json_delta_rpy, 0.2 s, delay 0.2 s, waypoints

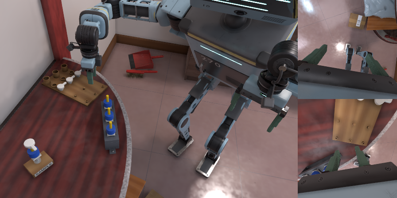R 461 -425 123, 0 0 -100, -82 -58 0, 43. L 380 206 297, 0 0 -100, 0 -100 0, 110. Base. Camera 961 229 805, -59 -40 -70, -63 77 9

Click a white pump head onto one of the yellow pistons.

{"right": {"position": {"x": -25.9, "y": -101.4, "z": -37.3}, "rotation": {"roll": 0.1, "pitch": 0.4, "yaw": 25.8}}, "base": {"forward": 0.0, "left": -0.1, "turn_left": 0.0}}
